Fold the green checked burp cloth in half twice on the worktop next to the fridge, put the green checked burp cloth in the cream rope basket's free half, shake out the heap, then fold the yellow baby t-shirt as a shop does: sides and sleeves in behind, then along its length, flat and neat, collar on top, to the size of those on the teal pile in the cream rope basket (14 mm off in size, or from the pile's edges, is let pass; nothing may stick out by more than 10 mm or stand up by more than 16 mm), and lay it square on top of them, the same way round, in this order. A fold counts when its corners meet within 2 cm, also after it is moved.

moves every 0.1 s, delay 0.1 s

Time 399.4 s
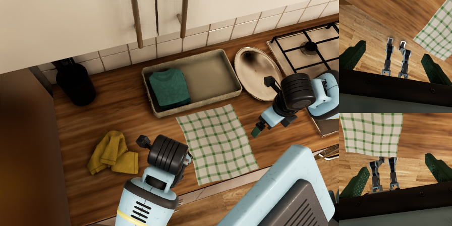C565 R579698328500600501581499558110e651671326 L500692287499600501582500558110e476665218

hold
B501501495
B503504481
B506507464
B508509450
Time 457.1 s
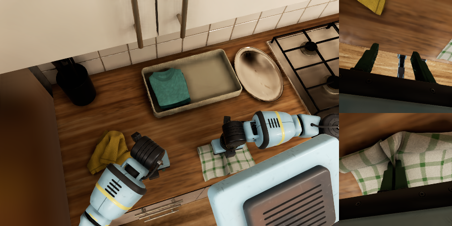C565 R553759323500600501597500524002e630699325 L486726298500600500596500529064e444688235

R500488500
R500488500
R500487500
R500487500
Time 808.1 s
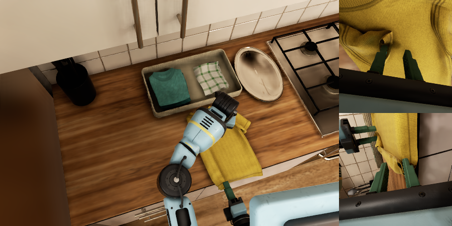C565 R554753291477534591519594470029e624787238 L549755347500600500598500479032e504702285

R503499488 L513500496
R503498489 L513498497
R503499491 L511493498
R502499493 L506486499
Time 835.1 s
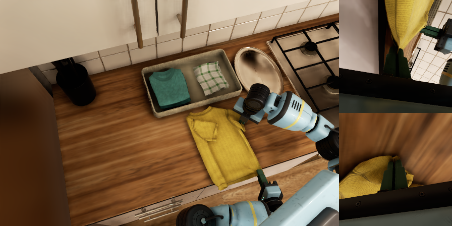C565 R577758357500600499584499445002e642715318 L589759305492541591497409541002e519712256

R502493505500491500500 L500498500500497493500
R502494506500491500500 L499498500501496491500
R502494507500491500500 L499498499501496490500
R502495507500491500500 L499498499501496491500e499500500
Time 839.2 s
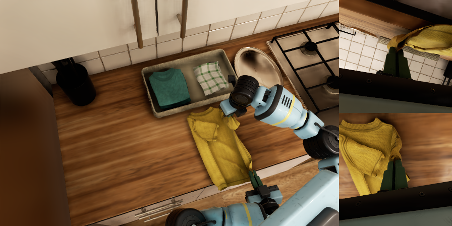C565 R558737355498600507589499545002e624702315 L578747301487542590403513480002e511700253

R489502496501493500500 L494501498502492486500e497499499
R489503496501493500500 L494501498502492486500e496502499
R489504496500493500500 L494502498502492487500
R489505496500493499500 L494502498502492487500
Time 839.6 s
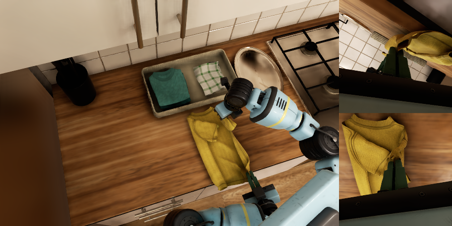C565 R553738354497600508584498554002e621702314 L575747301485543589411533469002e510700253

R489505496501493499500 L494502499502493487500
R489506496501493500500 L495502499502493487500
R490506497501493500500 L495503498502492487500
R491506497501494500500 L495503498502493488500
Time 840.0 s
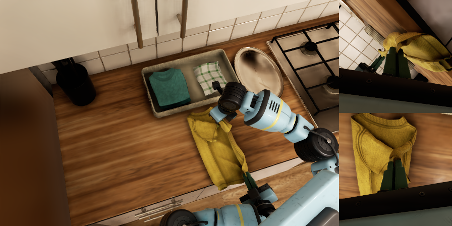C565 R548740352497600508578497563002e617703313 L572748300484543589423551461002e506706253

R491507497501494500500 L495502499502494489500e493509498
R491507497500495499500 L495503499501494490500e496508499
R492508497500495499500 L496504498501494490500
R492510497501495500500 L496505498502494491500
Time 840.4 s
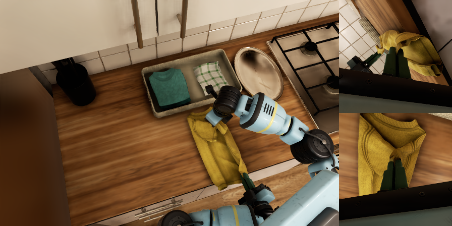C565 R545742351497600509573496569002e614704312 L571749299483544588436563456002e504711252

R492508498501495500500 L496504499502495491500
R493511497500495500500 L496506499501495491500
R492512497501495500500 L495506499502494491500
R493512498501495500500 L496506499502494491500
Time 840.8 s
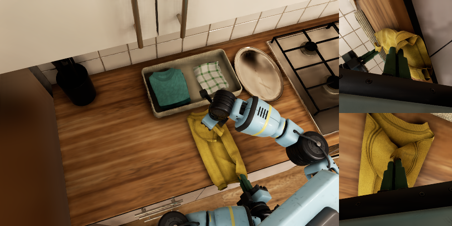C565 R541747349497600509567495574002e611707311 L568752299481545587451573452002e502716251

R494511498500496499500 L497506499501495492500
R495510498500497500500 L498505499501496493500
R496509498501497500500 L498504499501497494500
R498506499 L499503499501498496500
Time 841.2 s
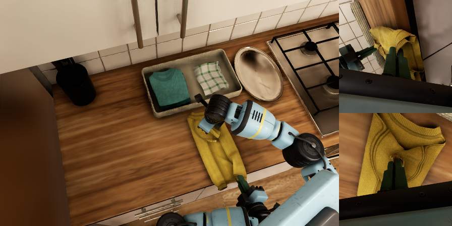C565 R538752348496599510562494578002e609710311 L567754298480545587464579451002e501722251

R499502500500499500500
hold
R500500500
hold
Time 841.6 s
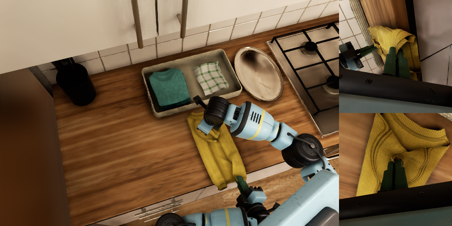C565 R537754348496599510561494579002e609710311 L567755298480545587467581451002e500723250

hold
L500500500499500499500
L500500499
L501501498498500499500
L502501497497501499500e501496500
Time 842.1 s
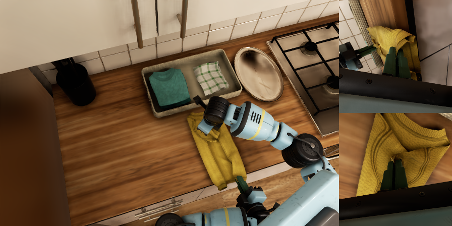C565 R537754348496599510561494579002e609710311 L567755298481546586468580450002e500723250

L502501497e501496500
L501501497498500500500
L501501498498500499500
L501500499
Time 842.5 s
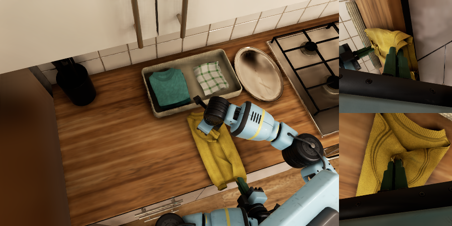C565 R537754348496599510561494579002e609710310 L568755297482550585468579447002e500722250

hold
hold
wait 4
R498500498500500500510 L501498501499502501510
R497500496500500500520 L502496502499504503520
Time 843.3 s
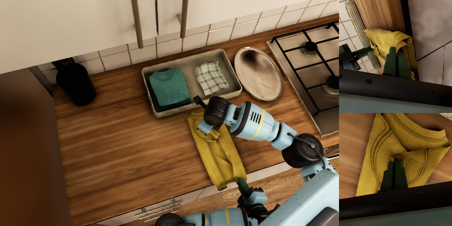C565 R537754348496599510561494579002e609710310 L568755296482550585469579447002e500723250

R496500495 L502496503
R497501496500500500509 L502497503500501502504
R497499496 L502498501500501502500
R497497497 L502499498499502502500
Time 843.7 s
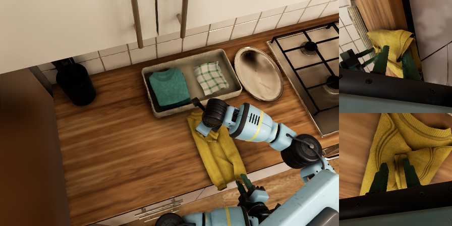C565 R536754346496599510561494579030e608710310 L569754298484550585463577448026e500721250

R498493498 L502500495499502503500
R500489499500498499500 L503500493500502504500
R501487501499492499500 L503500491500502504500
R502487501498486498500 L503499490499502504500
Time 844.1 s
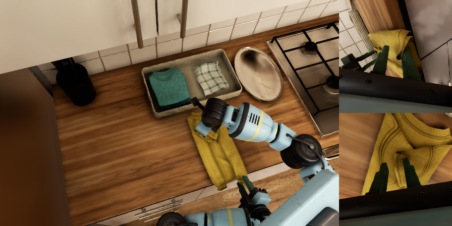C565 R535750345497599510558494581030e607709310 L570754295484550585458575448026e501720251

R503488501498483497500 L503498491499503504500
R504489501499482498500 L504497493499504505500
R506490502499482498500 L503496494498504507500
R507491503499483498500e503491500 L503494495498505509500
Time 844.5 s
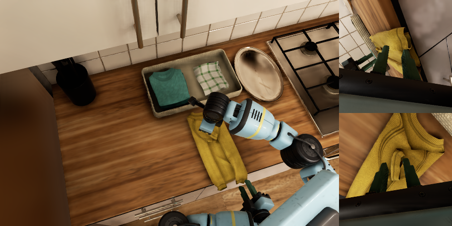C565 R536746346498600507539494592030e606706309 L571753292484550585452571449026e503718252

R506491503499483499500 L502493497498506511500
R507492503498483499500 L501494498498507511500
R509493502498482499500 L501495499498507511500e503483501
R509494503499482499500 L501494500498507512500
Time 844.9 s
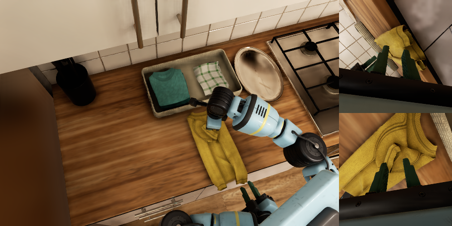C565 R540741347498600504510496599030e607703309 L572750290484550585435560453026e504713252

R510495504499483499500 L502494500497507512500
R510494504498483499500 L502496500497507511500e505477499
R511497503498483498500 L501498500498507511500e508471499
R511498503499482499500 L500499500498507511500
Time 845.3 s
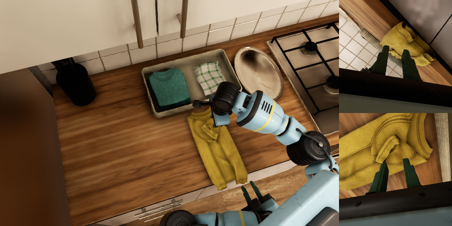C565 R544739349499600502482498598030e610702310 L573748290484550585421545459026e506704252

R512500504498482499500 L501500499497506511500
R511498504498484499500 L501499499498506511500
R507499502499490500500 L500500499499504507500
L500500500
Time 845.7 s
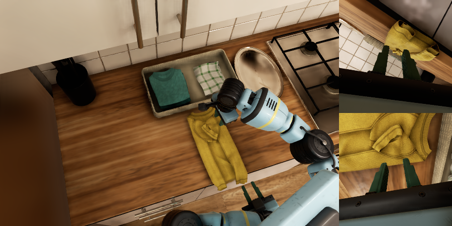C565 R549738350500600500460500592030e613702311 L573748290484550585412531465026e509697252

hold
hold
R498503501500497500500
R497507502500493500500
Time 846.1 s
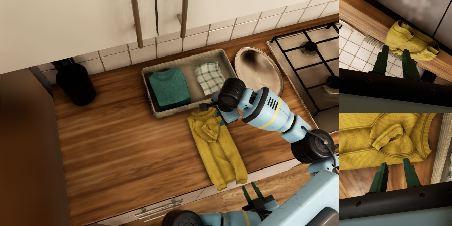C565 R549738350500600500457500590030e614702312 L573748290484550585411529466026e509697252

R496511502500489500500
R496513503500486500500
R497514503500485500500
R497514502500486500500
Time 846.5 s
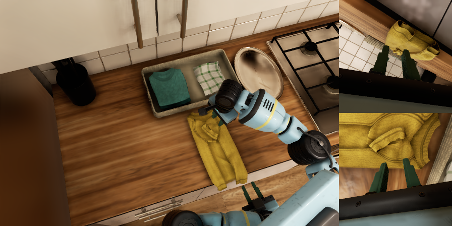C565 R548743351500600500441500581030e612704311 L573748290484550585411529466026e509697252

R498515501501489500500
R499516500501493500500
R500515500500496500500
R500513500e502503501
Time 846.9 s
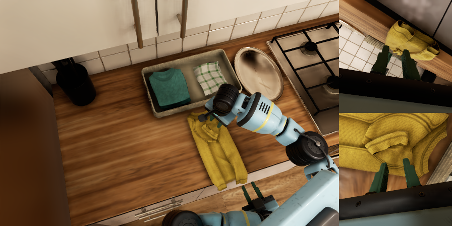C565 R547750352500600500430500572030e612708311 L573748290484550585411529466026e509697252

R501510500
R500506500
R500504500
hold
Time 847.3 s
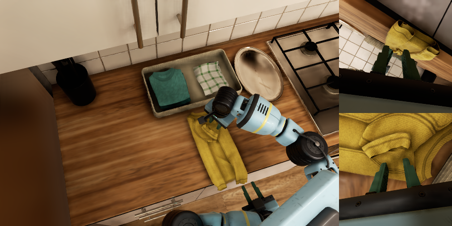C565 R547754352500600500430500571030e612709312 L573748290484550585411529466026e509696252

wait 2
R498499498
R495499495
R492499492
R490500490
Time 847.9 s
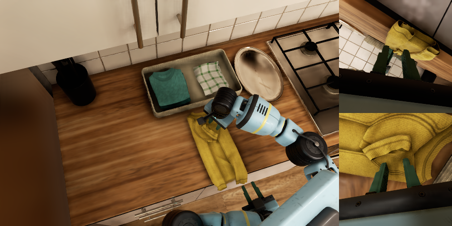C565 R546754351500600500430500571030e612709312 L573748290484550585411529466026e509697252

R489500489
R489501489
R490501489
R490501489
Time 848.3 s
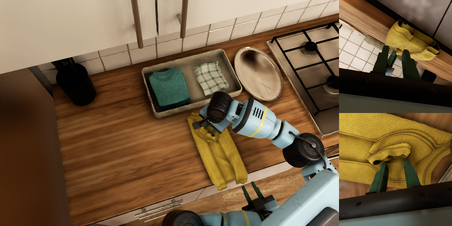C565 R541754346500600500430500571030e609710311 L573748290484550585411529466026e509696252

R489501489
R489501488
R489501489
R489500489
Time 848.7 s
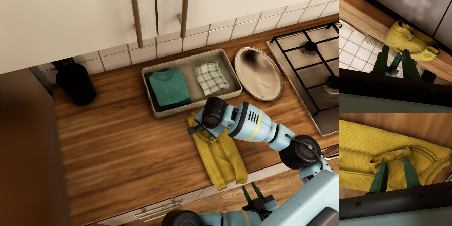C565 R537754341500600500430500571030e606710309 L573748290484550585411529466026e509697252

R491498491
R493494494
R495489495
R496485496
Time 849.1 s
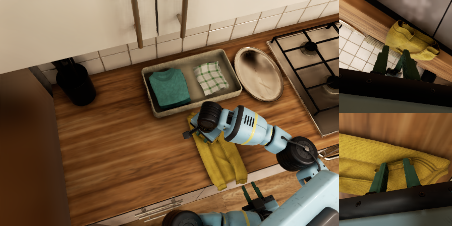C565 R533754338500600500430500571030e603710308 L573748290484550585411529466026e509697252

R499484497500502500500
R501486497500504500500
R503487498500506500500
R504487498500506500500
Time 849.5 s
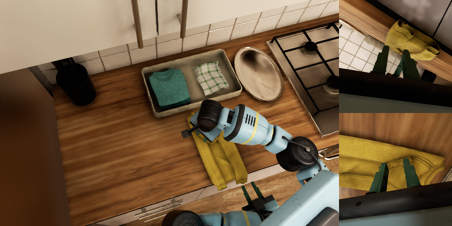C565 R532747336500600500432500573030e602706307 L573748290484550585411529466026e509696252

R505487498500506500500e506491502
R507487499500506500500e508490503
R508487499500506500500 L500500500
R510489499499506500500
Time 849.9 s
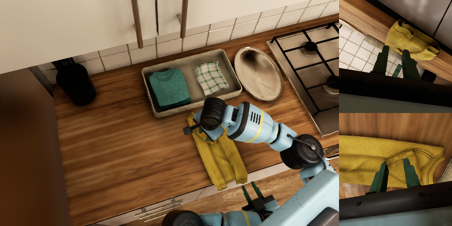C565 R534741335500600500439500579030e605703308 L573748290484550585411529466026e509696252

R510489500499505500500
R510491500500504500500
R508493500500504500500
R506495500
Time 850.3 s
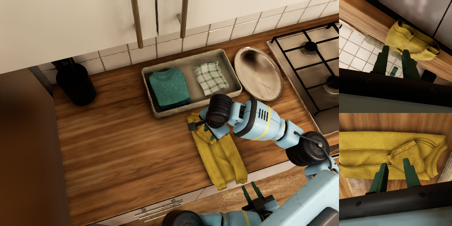C565 R539736335500600500445500584030e609701310 L573748290484550585411529466026e509696252

R503497500500501500500
hold
hold
B500500499
B497502489
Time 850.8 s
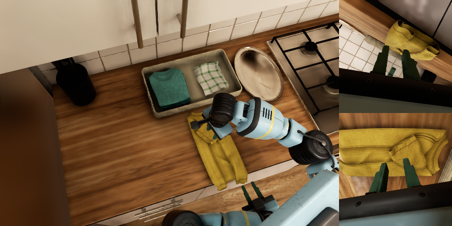C565 R540735335500600500448500585030e611701310 L573748290484550585411529466026e509696252

B493506472
B489510455
B487512446
B487512446
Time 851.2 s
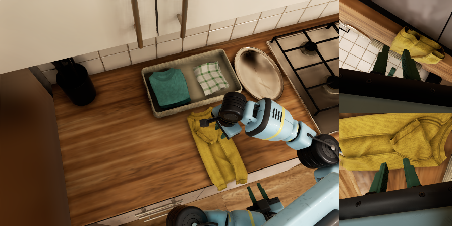C565 R551735336500600500454500589030e619701305 L580748288490550586408529473026e513696255

B489510454
B493507470
R500501501 B497503488
hold
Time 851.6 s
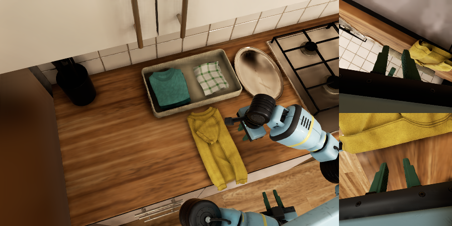C565 R570735334500600500467500594030e634701295 L592748283502550587405529485026e521696260

hold
hold
hold
hold
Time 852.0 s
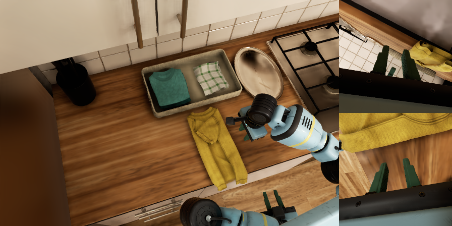C565 R570735334500600500467500594030e634701295 L592748283502550586405529486026e521696260

R504498500501498502500 L497498502501503503500
R508497500503496503503 L494497505501506506503
R512495499504495504500 L492496506501509508500
R514494497505494506500 L490495507502512510500
